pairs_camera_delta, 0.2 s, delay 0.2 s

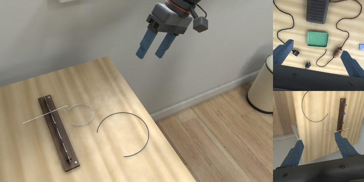R 37 -98 655, -45 75 49, -63 12 -77, 72. L 2 340 213, -6 67 74, -40 -69 60, 110. Camera 1416, 7 -67 -74

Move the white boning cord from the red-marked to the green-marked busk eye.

R: position x=-56 y=+16 z=+23 rotation rx=-18.5 ry=+12.9 rz=+17.1 grip=-11 | L: position x=+0 y=+0 z=+0 rotation rx=+0.1 ry=-0.1 rz=+0.0
